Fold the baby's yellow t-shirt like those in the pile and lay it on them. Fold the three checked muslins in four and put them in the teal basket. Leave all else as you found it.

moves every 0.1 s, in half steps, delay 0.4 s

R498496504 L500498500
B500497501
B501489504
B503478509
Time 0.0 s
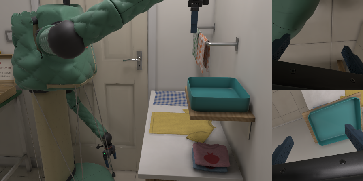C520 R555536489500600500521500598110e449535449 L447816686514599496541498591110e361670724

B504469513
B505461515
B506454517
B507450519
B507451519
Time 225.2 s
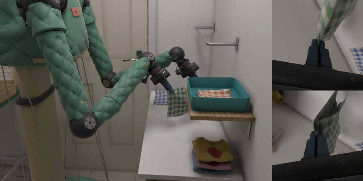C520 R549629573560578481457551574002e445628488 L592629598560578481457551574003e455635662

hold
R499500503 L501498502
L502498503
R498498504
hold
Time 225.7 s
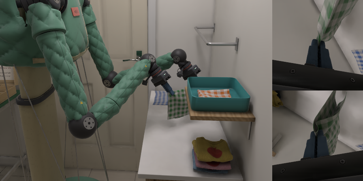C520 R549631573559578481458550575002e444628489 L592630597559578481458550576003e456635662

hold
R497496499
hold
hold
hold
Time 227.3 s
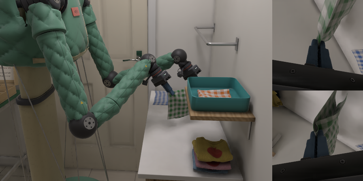C520 R549631573559578481458550575002e444629489 L593630598559578481458550576003e457635662

R483540529493500497500 L483540529493500497500
R481540530493500497500 L481540530493500497500
R481538530495500496500 L482538532495500496500
R479536531495500496500e499506522 L481536533494500494500
R478534533493500497500 L478534533492500495500
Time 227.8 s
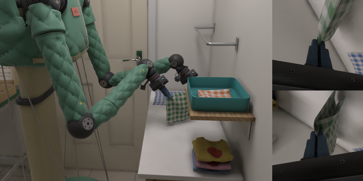C520 R547639578561576478459554574002e441630492 L590639602561576478459554574003e449637666

R479532534493500497500 L479534534492500495500e469500533
R477532535492500495500 L479532534493500497500
R479532534492500495500 L480532536493500497500
R479532534493500497500 L479532534492500495500
R479532534495500496500 L481530533492500495500
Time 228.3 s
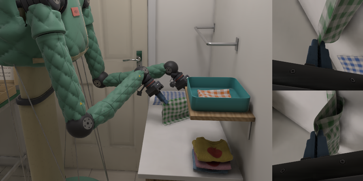C520 R542650586563573474461559570002e439633497 L586649611563573474461559570003e437638673

R478530533495500496500 L479530534495500496500
R476532534493500497500 L479532534495500496500
R479528534493500497500 L478530533495500496500
R479528534495500496500e503504531 L478528533495500496500
R481526530495500496500e503502528 L479526531493500497500
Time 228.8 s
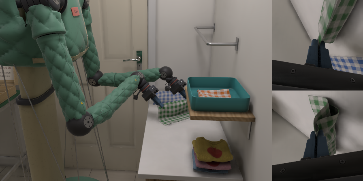C520 R537659596565569469463565567002e437635505 L581658620566569469463565566003e428638681

R481524530495500496500e502502529 L481524530493500497500
R482522525496500498500e501504528 L482522528496500498500
R482520525496500498500 L484520524496500498500
R485516521 L487516520
R487514517499500498500 L485514518499500498500
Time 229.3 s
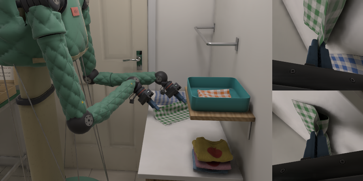C520 R531667605568565466465569563002e436637512 L575667629568565466465569563003e419637689

R490508511 L490506511499500498500
hold
L499496498
hold
R499498498
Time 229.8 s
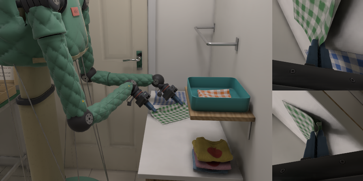C520 R528673611569563464466572561002e435638518 L572673636569563464466572561003e414635695

hold
hold
R498498497 L498496497
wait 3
R497498499500500500510 L497496499500500500504
R497496499500500500505
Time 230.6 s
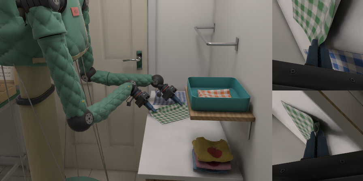C520 R527674612569563464466572561002e435638519 L571673637569563463466572560003e413635695

R497496499500500500508 L497496499500500500508
R497494499 L497494499
R497494502500500500506 L497494502500500500504
R497492502 L495492503
R492490510 L490488511503500501500
R484484524503500501500 L484482524
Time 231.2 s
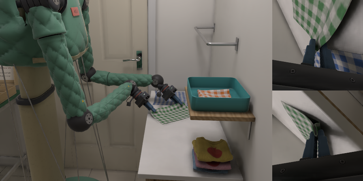C520 R527673612569563464466572561008e434638519 L571673636569563463466572560011e413635695

R479476534504500502503 L479478531504500502500
R481470533 L479472531
R484466524507500503507e503500517 L486466523509500504510
R491460512517500508500e500500504 L491460512517500508500
R496450505523500511509e496500500 L495450503522500512516
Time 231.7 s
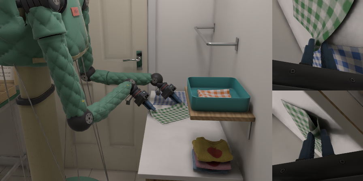C520 R526672615568564464466571561014e434638521 L569671639568563464466571561015e412634698

R497442502526500515500e492502503 L497440502526500515500
R497452502521500511500e494502506 L497450502521500511500
R497472502e499500506 L497472502510500505500
R496492500503500501500e503500505
hold
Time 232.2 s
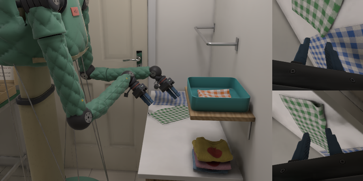C520 R523662621564571471462562568033e433639524 L566662645564571471462562568033e412633702

L497496499
R503496486502492503500 L495494496500494504503
R508494467504480510500 L492494491499486514500
R513492452506470513503 L489492486496480521500
R516492450508466514500 L485492483496476524500
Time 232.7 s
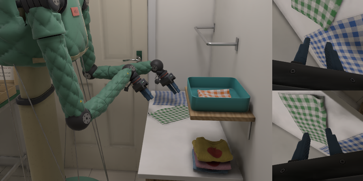C520 R522656621560577479459553574033e431639524 L566656646561576478459554574033e416632702

R518492453508464514504 L484494486496476524500
R518494456507464512500 L484494486496476524500
R518496461506464513500e534472422 L484496489496476524503e528510457
R518496465507466515500e537470427 L484498489496476524500e529508459
R521496469507466515503 L484498486496476524500
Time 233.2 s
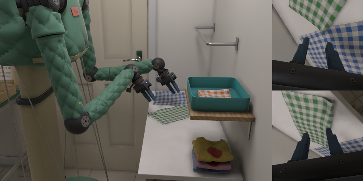C520 R525655613557582493441546566036e433637510 L564655644553583484443549566036e419635694

R521498473507466515500 L483498484498476523500
R523498476508464514500 L483496484498476523503
R523498484508464514500 L483498484496476524500
R524500490506466513500 L482500483492476521500
R530498496500468512500 L482500483488472515500
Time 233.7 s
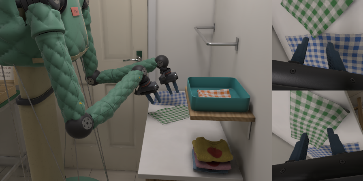C520 R530655604545588514418534546040e441630491 L560655641536593490421536549039e425638683

R535500495497468511500 L482500483486470511500
R536504497495468510500 L480504479483468511500
R539508495494470509500 L480506479482468509500
R542510495494470509500 L480510479482468509500
R542512495495468510500 L480512479482468509500e485502441
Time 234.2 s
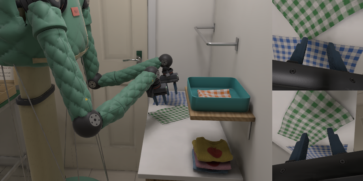C520 R538655600527592530404522519040e453622481 L556655636521597490406523527042e428640669

R542514495495468510500 L480514479482468509500e486502443
R539516495494470509500 L484514482482468509500
R536516497494470509500 L486516481482468509500
R531516497494470509500 L488516481484470508500
R524518497495472508500 L491518482485470507500
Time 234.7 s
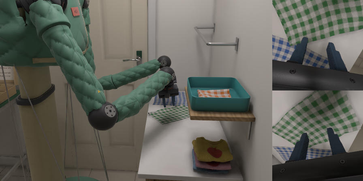C520 R549658599510595530401514489040e468614481 L552658631516596479401516495042e422642652

R517522501494478506500 L496520486487474506500e496496470
R518524506495484503500 L497526488490480504500e494500506
R515530509494488501500 L496530490491484501500e492502514
R511536514494488501500 L496534490493484500500e492500495
R507526512496490500500 L499526494496488500500e498498485
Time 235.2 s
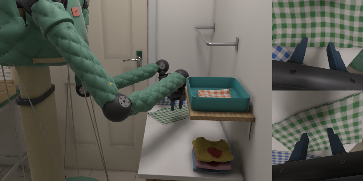C520 R558664598494597525408504462040e481608486 L549663626517594469406505466042e417641636

R503512505 L499514494497494499500e505498490
hold
hold
hold
hold
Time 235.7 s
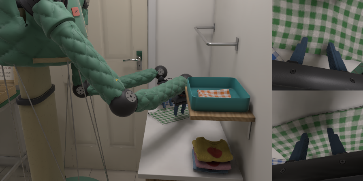C520 R562672600489597520413500451040e486606494 L549671623520591465413500451042e413641635

hold
R499498503 L499498503
hold
L499498503
R497496499
hold
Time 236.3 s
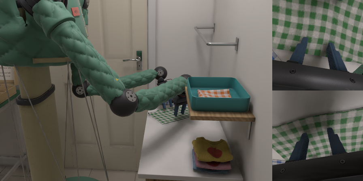C520 R562672600489597519413500450040e486606494 L549671623520591464413500450042e413641635

hold
R498504501 L497504499
R498510501 L497510499
R498514501 L498514501
R497512499 L498514501
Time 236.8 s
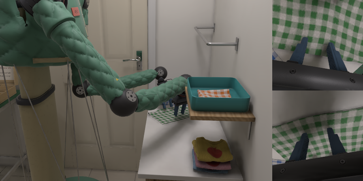C520 R562672600489597519413500450040e486606494 L549671623521591464413500450042e413641635

R497512499 L498514501
R499510498 L497512499
R500506500
L500500500
hold
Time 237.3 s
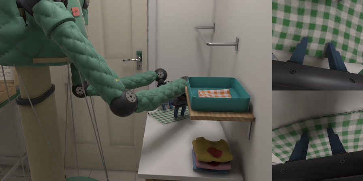C520 R562676600489597520413500450040e486607495 L549675623521591464413500450042e412641635

hold
hold
R499502498500500500497 L498500501500500500496
hold
hold
hold
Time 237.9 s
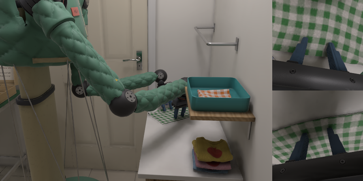C520 R562677600489597519413500450040e486607496 L549676623520591464413500450042e412641635

R497502499499500498496 L500500500500500500495
hold
hold
hold
hold
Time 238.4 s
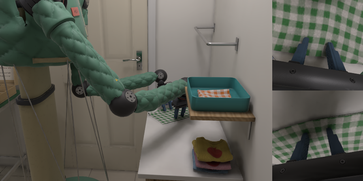C520 R562677600489597520413500450034e486607495 L549676623520591464413500451033e412641635

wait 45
R498502501500500500495 L497500499500500500496
hold
hold
hold
R497502499500500500496 L498500501500500500496
hold
R497502499500500500495 L498500501500500500495
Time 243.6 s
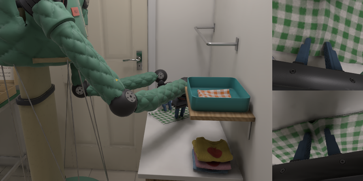C520 R562677600489598519413500450029e486607495 L549676623520591464413500450029e412641635

hold
R497502499500502500496 L498500501500500500496
hold
R500502500500500500500
R500502500500500500495 L498500501500500500496
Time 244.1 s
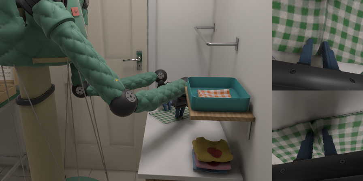C520 R562677600489598519413500450021e486607495 L549676623520591464413500450020e412641635

hold
R497502499500500500497 L498500501500500500496
hold
hold
R497502499500500500497 L497500499500500500497
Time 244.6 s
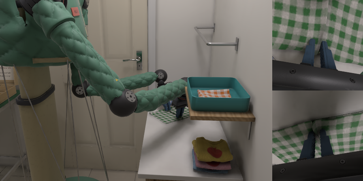C520 R562677600489597519413500451012e486607496 L549676623520591464413500450013e412641635

hold
hold
hold
hold
hold
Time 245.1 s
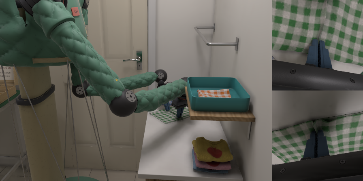C520 R562677600489597519413500450003e486607496 L549676623520591464413500450002e412641635

hold
hold
hold
hold
hold
hold
hold
hold
hold
hold
hold
hold
hold
hold
hold
hold
hold
hold
hold
hold
hold
hold
hold
hold
hold
hold
hold
hold
hold
hold
hold
hold
hold
hold
hold
hold
hold
hold
hold
hold
hold
hold
hold
hold
hold
hold
hold
hold
R497502499500500500511
R497500499
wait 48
R497500499500500500509
hold
hold
hold
hold
hold
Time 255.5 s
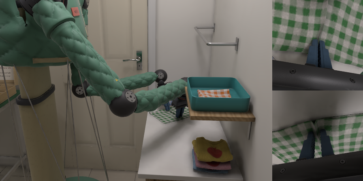C520 R562677600489597520413500450021e486607495 L549676623520591464413500450002e412641635

hold
hold
hold
hold
hold
hold
hold
hold
hold
hold
hold
hold
hold
hold
hold
hold
hold
hold
hold
hold
hold
hold
hold
hold
hold
hold
hold
hold
hold
hold
hold
hold
hold
hold
hold
hold
hold
hold
hold
hold
hold
hold
hold
hold
R497500499500500500509
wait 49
R499500498500500500509
hold
hold
hold
hold
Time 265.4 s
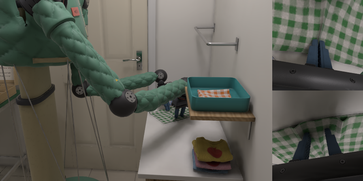C520 R562677600489597520413500450031e486608495 L549676623520591464413500450002e412641635

hold
R498500501499502498504
hold
R498502501500500500500
hold
R498504501
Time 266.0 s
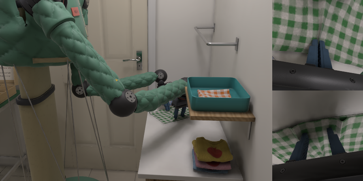C520 R562677600489597520413500450043e486607495 L549676623520591464413500450002e412641635

R498506501
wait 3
R498506501500500500496
hold
hold
R497506499
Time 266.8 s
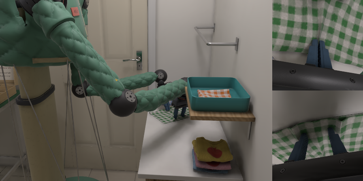C520 R562677600489597519413500450043e486607496 L549676623520591464413500450002e412641635

R497506499500500500495
hold
R497506499500500500494
hold
R497506499500500500495
hold
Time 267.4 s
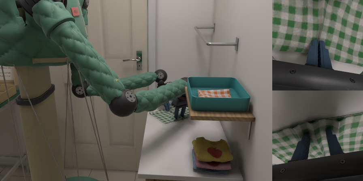C520 R562677600489597519413500450034e486607496 L549676623520591464413500450002e412641635

R497506499500500500495
hold
R497506499500500500494
hold
R497506499500502500495
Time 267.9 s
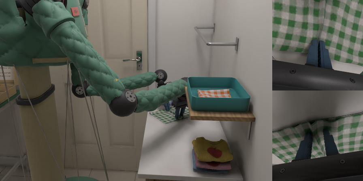C520 R562677600489597519413500450025e486607496 L549676623520591464413500450002e412641635

hold
R497506499499500498497
hold
hold
hold
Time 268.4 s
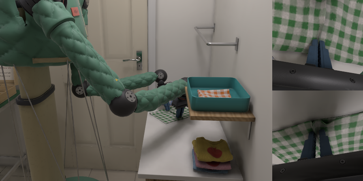C520 R562677600489597520413500450010e486607496 L549676623520591464413500450002e412641635

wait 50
R497500499 L498496501
R496494500 L498492501
R495492503500500500495 L498492504
R493492507 L496492505
R492494510 L494496506
R492496510 L494498506
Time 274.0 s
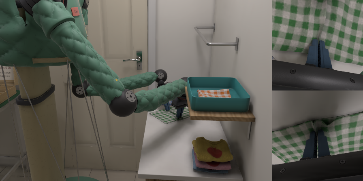C520 R562677600489598519413500450004e486607495 L549676623520591464413500450002e412641635

L496498505
hold
hold
hold
R498496501
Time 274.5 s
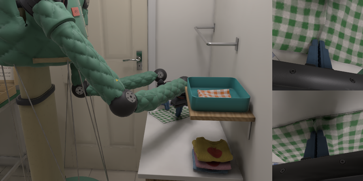C520 R561676602489598519413500450002e486608496 L548675624520591464413500450002e412641635

R498494501 L497500499
R498492501 L497506499
R498486501 L498506501
R497480502 L498502501
R496478505
R494482509
R492488510
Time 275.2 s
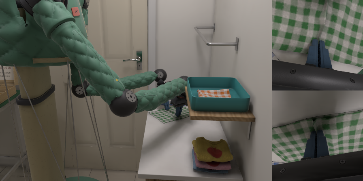C520 R561675603489598519413500450002e486608496 L548676624520591464413500451002e412641635

R492496510
R494506509
R495514508
R496518505
R497516502
